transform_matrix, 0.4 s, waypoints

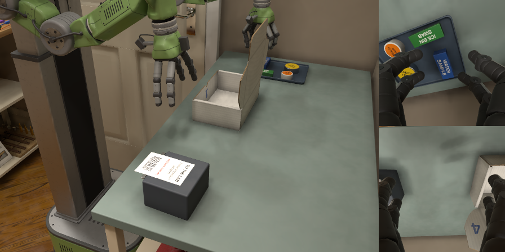R 435 -177 167, 18 1 -98, 0 100 1, 126, tips 19 -74 146, 18 74 147, -18 74 147, -18 -74 147. L 537 366 107, 7 5 -100, -94 35 -5, 64, tips 19 45 147, 18 -35 147, -18 -35 147, -18 34 146. Base. Camera 775 -931 597, -31 77 -55, 93 38 0
right matrix: -0.985 0.000 0.175 0.435 0.002 1.000 0.010 -0.177 -0.175 0.010 -0.984 0.167; gripper: 0.126; thumb: 0.019 -0.074 0.146; index: 0.018 0.074 0.147; middle: -0.018 0.074 0.147; ring: -0.018 -0.074 0.147
left matrix: -0.343 -0.937 0.067 0.537 -0.937 0.347 0.051 0.366 -0.071 -0.045 -0.996 0.107; gripper: 0.064; thumb: 0.019 0.045 0.147; index: 0.018 -0.035 0.147; middle: -0.018 -0.035 0.147; ring: -0.018 0.034 0.146
base: 0.000 0.000 0.000

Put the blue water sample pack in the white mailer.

right matrix: -0.985 0.000 0.175 0.435 0.002 1.000 0.009 -0.176 -0.175 0.009 -0.985 0.167; index: 0.018 0.074 0.146; middle: -0.018 0.073 0.147; ring: -0.018 -0.074 0.146
left matrix: -0.037 -0.999 -0.003 0.550 -0.999 0.037 0.000 0.417 0.000 0.003 -1.000 0.082; gripper: 0.047; thumb: 0.019 0.037 0.146; index: 0.018 -0.027 0.146; middle: -0.018 -0.027 0.146; ring: -0.018 0.027 0.145
